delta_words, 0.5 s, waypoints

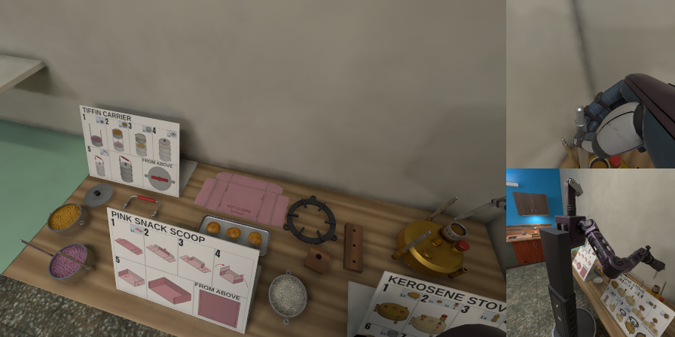R 542 454 260, 0 65 76, 100 4 -4, 6, tips 14 29 105, 19 48 106, 6 47 106, -9 36 47, -18 35 42. Base. Camera 818, 0 78 62, 100 1 0

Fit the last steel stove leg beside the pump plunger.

R left 6 up 3 near 1 tipaway 0 close 6t502515495i499493497m499493497r500499501l500500500 B503475501
